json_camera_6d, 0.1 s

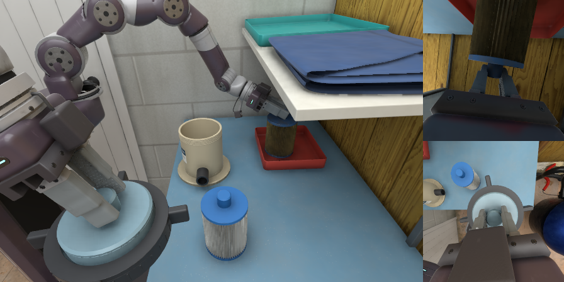R -125 70 277, 43 72 54, 14 53 -83, 35. L 240 -96 754, 86 50 -12, 41 -53 75, 29. Base. Camera 1333, -6 -83 -55
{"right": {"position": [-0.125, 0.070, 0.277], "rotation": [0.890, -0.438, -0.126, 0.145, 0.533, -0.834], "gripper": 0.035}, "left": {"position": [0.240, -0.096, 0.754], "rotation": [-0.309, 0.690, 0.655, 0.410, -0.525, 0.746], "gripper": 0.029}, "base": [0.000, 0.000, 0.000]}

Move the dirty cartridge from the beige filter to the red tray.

{"right": {"position": [-0.126, 0.069, 0.276], "rotation": [0.890, -0.439, -0.127, 0.144, 0.534, -0.833], "gripper": 0.025}, "left": {"position": [0.238, -0.092, 0.756], "rotation": [-0.309, 0.689, 0.655, 0.409, -0.525, 0.746], "gripper": 0.019}, "base": [0.000, 0.000, 0.000]}
